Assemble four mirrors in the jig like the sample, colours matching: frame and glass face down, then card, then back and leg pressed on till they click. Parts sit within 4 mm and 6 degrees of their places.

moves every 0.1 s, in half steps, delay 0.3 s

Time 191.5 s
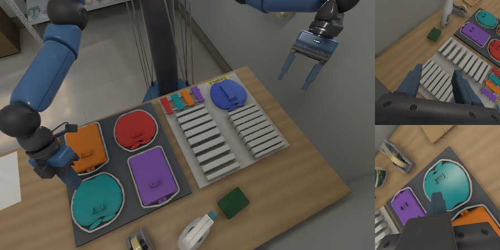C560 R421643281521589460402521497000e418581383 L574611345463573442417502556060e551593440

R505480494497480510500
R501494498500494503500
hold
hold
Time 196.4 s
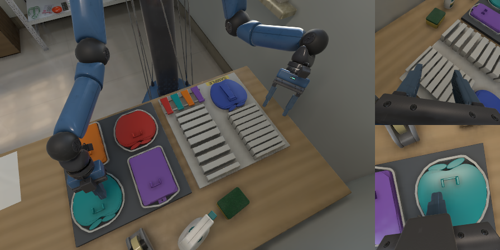C560 R433670281515593466409499459000e423612380 L574644345463573443417502556060e551626440

R603508546506500502500
R585512537504500501500
R563524530
R532532517502498501500
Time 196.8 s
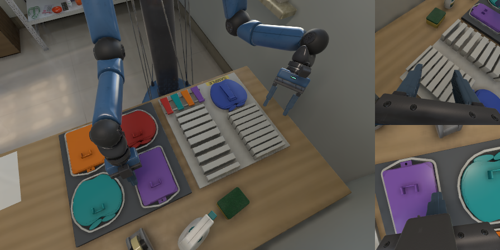C560 R457670291513594469409499459000e433617387 L575644345463573443417502556060e551626440

R510536507
R502532501
R498536506501500498500
R498546506
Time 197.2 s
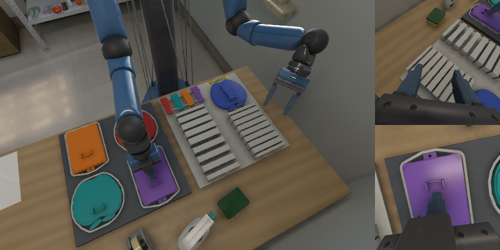C560 R469675297512595471409499459000e439618390 L575644345463573442417502556060e551626440

R498552506
hold
hold
hold
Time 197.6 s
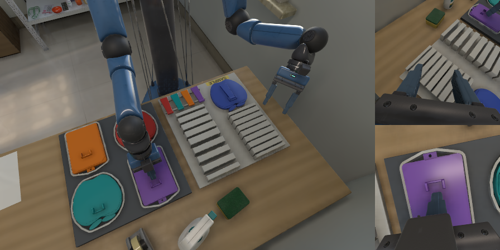C560 R469676297513594469409499459000e439618390 L574643346463573442417503556060e551626440

hold
R499530504
R496510505
R484486508
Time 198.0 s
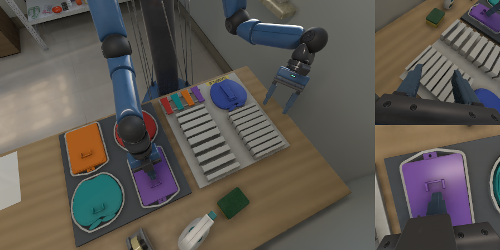C560 R469676296513594469409499459000e439618390 L574643346463573442417502556060e551626440

R463464515
R433460525
R405478538
R392494543
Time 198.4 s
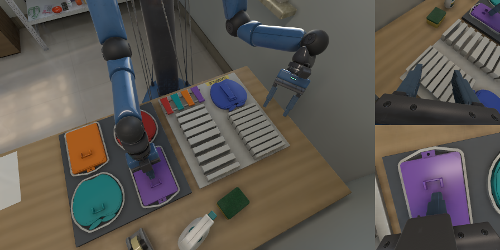C560 R467674297513595472409500458000e438619391 L575644344463573443417502556060e551626440

R387500542
R387502542
R388502545
R386500547
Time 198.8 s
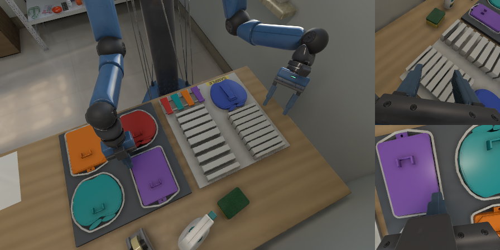C560 R446669306513595471409500458000e430625400 L574644345463573442417502556060e551626440

R388500545
R394504543
R405512536
R432524526
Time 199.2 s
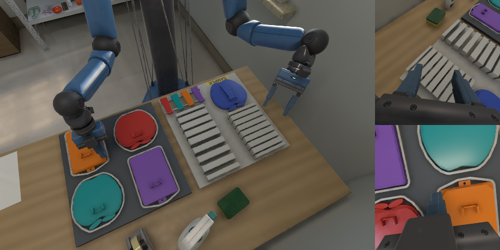C560 R421670316513595471409500458000e422629410 L575644345463573442417502556060e551626440

R461532515
R481534508
R494532505
R498532506
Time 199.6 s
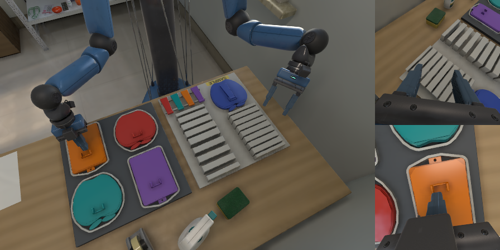C560 R403673323513595471409500458000e417631415 L574644345463573442417502556060e551626440

R498540506
R498542506
R498542506
hold
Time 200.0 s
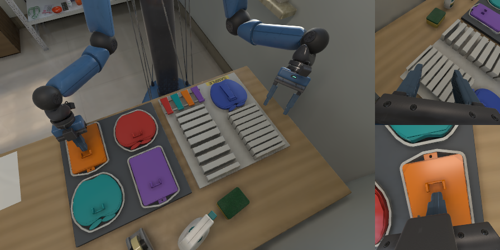C560 R402676323513594469409499458000e417631416 L575644346463573442417502556060e551626440

hold
R499522504
R502502507
R520480513
R544462521
R573464533
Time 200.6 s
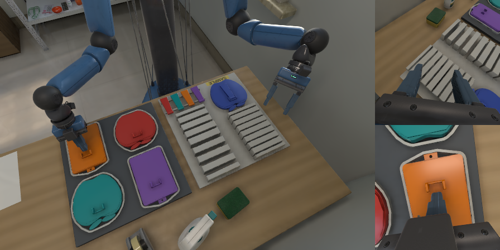C560 R402676323513594470409499458000e417631416 L575644346463573442417502556060e551626440

R595482547
R607496551
R607502551
R605504550
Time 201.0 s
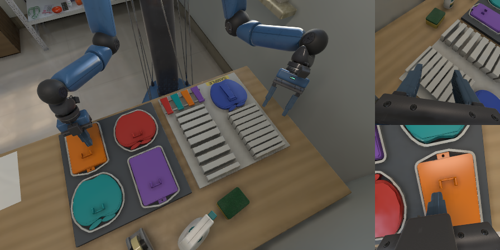C560 R410670328513595471409500459000e420633421 L574644345463573443417502556060e551626440

R599506548
R578518539
R552528527
R525534514
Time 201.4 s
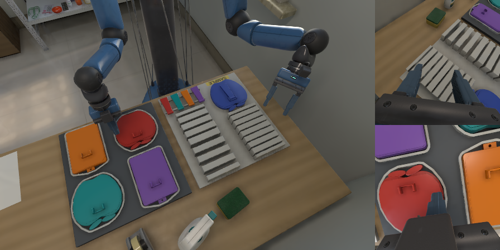C560 R434670339512595471409499459000e425635433 L575644345463573443417502556060e551626440

R506534505
R500528503
R500532503
R499536502
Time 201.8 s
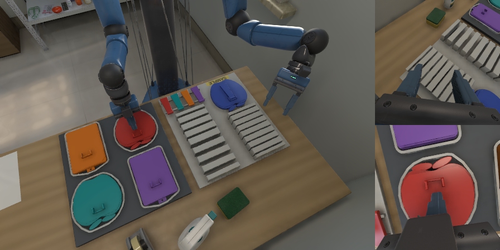C560 R447675345512595471409499459000e425635439 L575644345463573442417502556060e551626440

hold
R499538502
hold
hold
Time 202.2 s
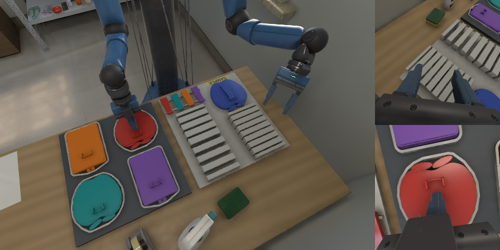C560 R447676345513594469409499459000e424635440 L575643346463573442417502556060e551626440

R500518503
R505496504
R522470514503500500500
R541446529498502499540
R562450550
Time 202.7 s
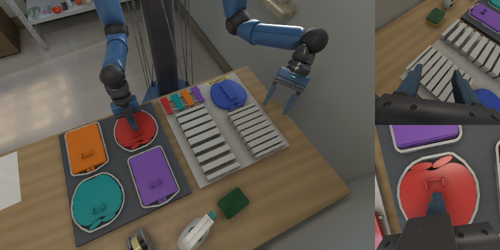C560 R447676345513595470409499459000e425635440 L575644346463573442417502556060e551626440

R579470568500502497500
R586494575
R582512577
R569524571502498501500
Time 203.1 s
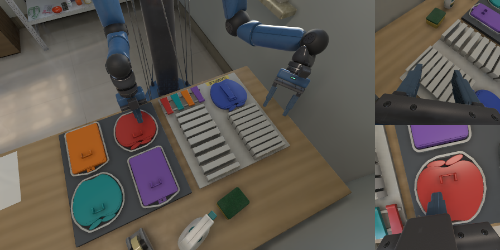C560 R455668351512595470409499460000e424635442 L575644345463573443417502556060e551626440

R555528560
R535522537
R517512518503498500500
R505506506
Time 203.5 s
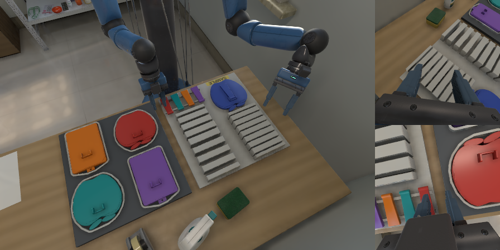C560 R473669368512595470408499460039e420635447 L575644345463573443417502556060e551626440

R502502501
hold
hold
R500512500
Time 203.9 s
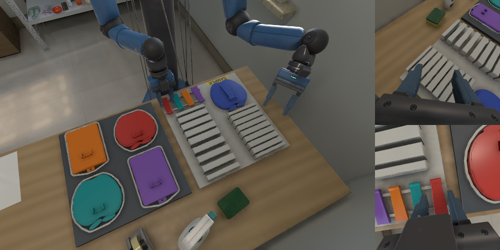C560 R478672373512595471409500459040e419635448 L575644345463573442417502556060e551626440

R500526500
R499530502
R499526502
R500516500
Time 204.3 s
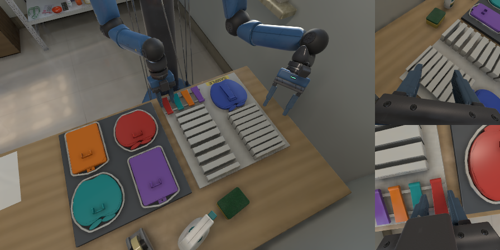C560 R478673373512595472409500459040e418635448 L575644345463573442417502556060e551626440

R500506500498500499460
hold
hold
hold
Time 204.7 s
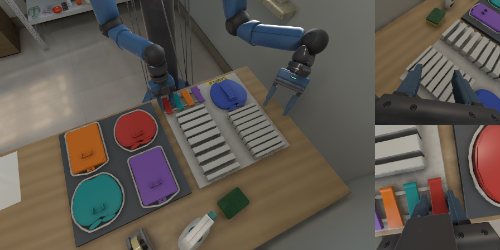C560 R478679373512595472409500459040e418635449 L575644345463573442417502556060e551626440

hold
hold
R500496500
R497478500
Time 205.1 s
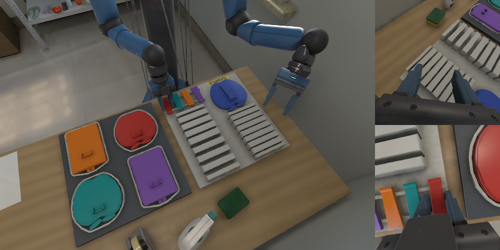C560 R478679373513595471409500459029e417634449 L575644345463573442417502556060e551626440

R492458497
R473446487502500501500
R451444475
R431458452
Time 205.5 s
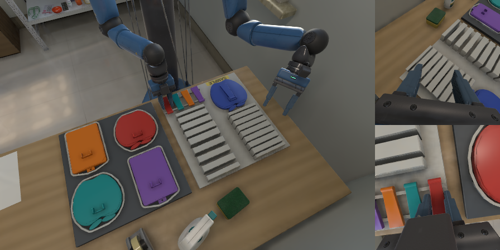C560 R478677373513595471409500459028e417635449 L575644345463573442417502556060e551626440

R419478431500502500500
R418502420
R423518416
R433528429
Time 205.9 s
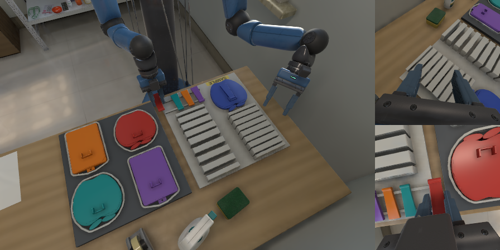C560 R468666367513595472409500459028e420635448 L575644345463573442417502556060e551626440

R447532447499498502500
R467522470
R486510489
R495504496
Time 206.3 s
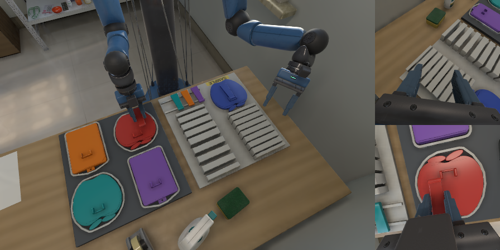C560 R451668350513595472409501459028e424635441 L575644345463573442417502556060e551626440

hold
hold
R500504500
R500510500
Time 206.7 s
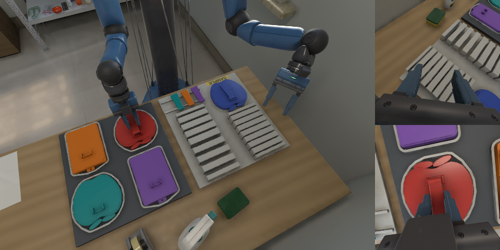C560 R446672346513595472409500458028e425635439 L574644345463573442417502556060e551626440

R500514503
R500516503
R500512500
R500506500500500500510
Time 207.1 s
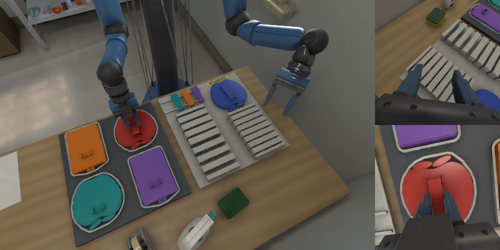C560 R446673346513595472409500459028e425635439 L575644345463573442417502556060e551626440

R500502500500500500508
hold
hold
R500498500
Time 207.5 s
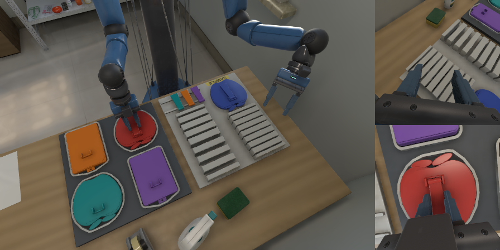C560 R446675346513595472409500459028e424635440 L575644345463573442417502556060e551626440

R502488494
R506480489
R512480474
R518484461500500500464
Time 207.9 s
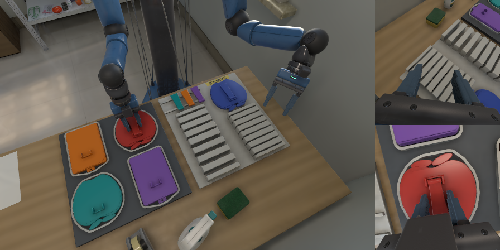C560 R446675346513595472409500458038e424635440 L575644345463573442417502556060e551626440

R519492462
R515496471
R507498485
hold
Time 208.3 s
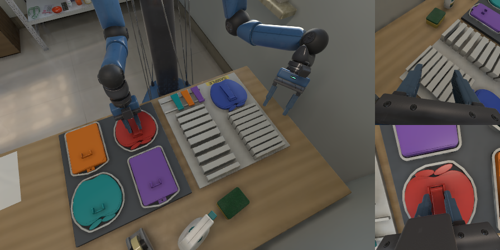C560 R449671341513595472409500459022e426635433 L575644345463573442417502556060e551626440

R500500500
hold
hold
hold
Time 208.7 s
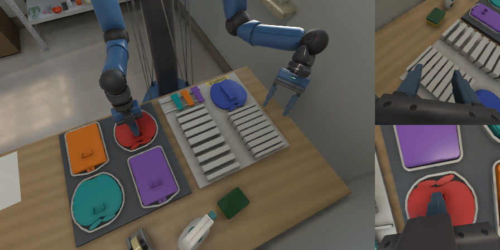C560 R451671337513595472409500459000e427634429 L575644345463573442417502556060e551626440

R499508502
R498518503
R498524503
R499526502
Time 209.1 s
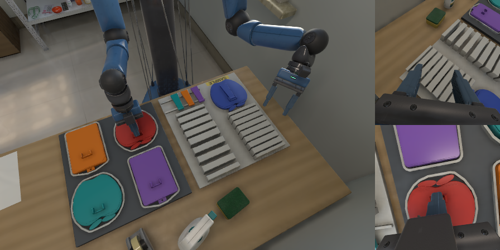C560 R451671337513595472409500459000e427634429 L575644345463573442417502556060e551626440

R499532504500500500500
R498536506
R498538506
hold
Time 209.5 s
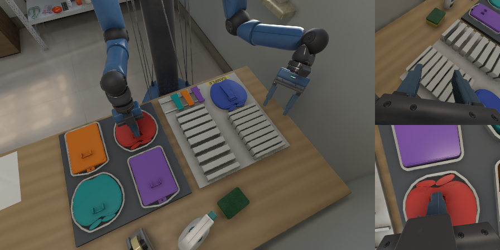C560 R450674337513595471409500459000e427634430 L575644346463573442417502556060e551626440

hold
hold
R501520506
R506500509506500502540
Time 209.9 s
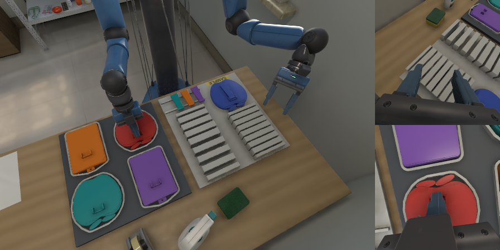C560 R450674337514594469409499459000e426634431 L575644346463573442417502556060e551626440

R527478523506500502500
R552458534
R573460553502500501500
R589474568503502502500
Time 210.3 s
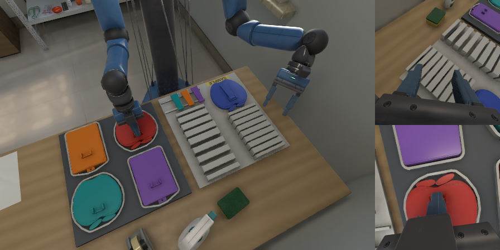C560 R451673338513595471409500459000e426635431 L574644345463573443417502556060e551626440

R595486573
R595492573503500500500
R593498576
R592504580
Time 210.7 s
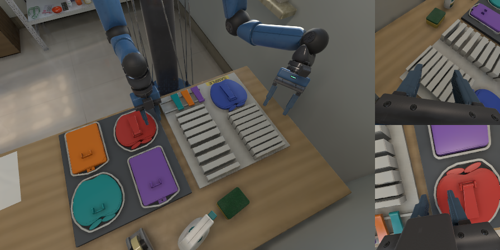C560 R469666351511596473409499460040e428635434 L575644345463573442417502556060e551626440

R591510582
R588514582498500499500
R587518581
R582522577500498497500
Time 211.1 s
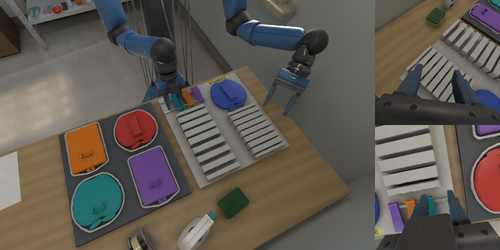C560 R489666367511596473409499460040e429635436 L574644345463573443417502556060e551626440

R566520563500498497500
R546516545500498497500
R523508523
R507502508
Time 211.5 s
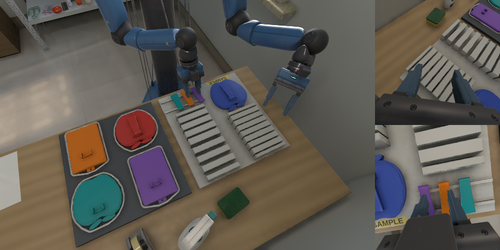C560 R507670384511595472409499459040e432635437 L575644345463573442417502556060e551626440

hold
hold
R500514500
R500528500
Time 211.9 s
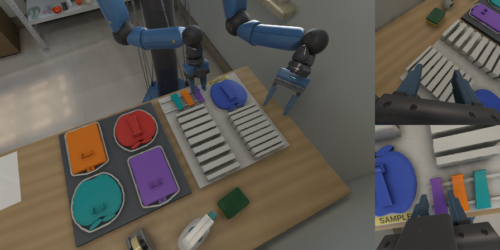C560 R512671389512595471409500459040e434634437 L575644345463573442417502556060e551626440

R500530500
R498526499
R498518499
R499508502500500500460
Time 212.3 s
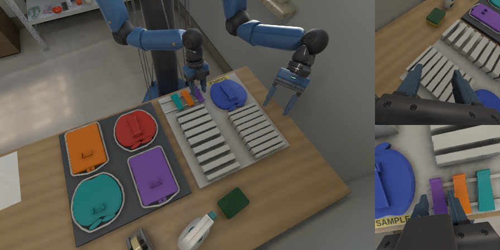C560 R512675389512595472409500459040e433635437 L575644345463573442417502556060e551626440

hold
hold
hold
hold
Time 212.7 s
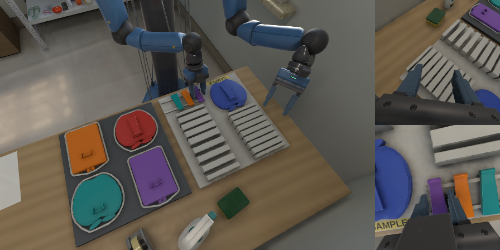C560 R512679389512595472409500459040e432635438 L575644345463573442417502556060e551626440

hold
R500496500
R500478497498500499500
R499456492
